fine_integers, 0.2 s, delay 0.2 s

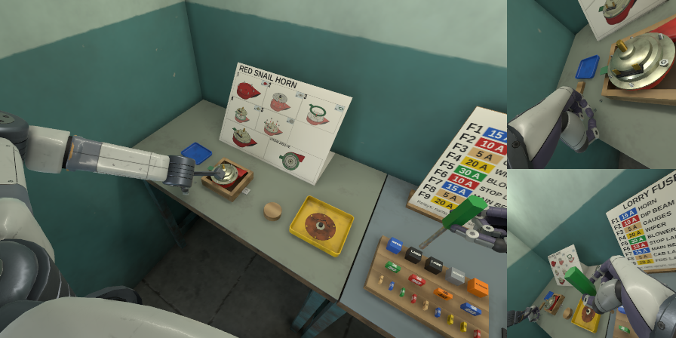R 474 -220 262, 8 95 -31, 100 -8 0, 11, tips 15 28 124, 15 64 125, 7 45 63, -10 43 56, -22 42 51. L 470 431 19, -11 17 -98, -83 -56 0, 0, tips 17 -37 107, 19 -54 108, 7 -44 67, -10 -41 60, -21 -40 54. Base. Head 24 48. Camera 121 32 646, 61 27 -74, 41 -91 0
47409,-22043,26157,-15077,-13862,-10920,1122,1507,2841,12416,1505,6428,12520,688,4498,6312,-1002,4307,5590,-2197,4205,5051,46972,43132,1855,-26716,14282,2784,0,1741,-3655,10691,1881,-5426,10784,671,-4443,6652,-958,-4119,5952,-2143,-3973,5389,0,0,0,4197,8375

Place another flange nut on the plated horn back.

47443,-22043,26146,-15079,-13858,-10916,0,1727,4050,12110,1686,5219,12185,686,4507,6315,-1014,4328,5580,-2161,4207,5041,47041,43102,2256,-26472,14685,2771,0,1779,-4036,10514,1982,-5190,10669,670,-4443,6641,-974,-4048,6031,-2117,-3980,5385,3,4,-4,4180,8374
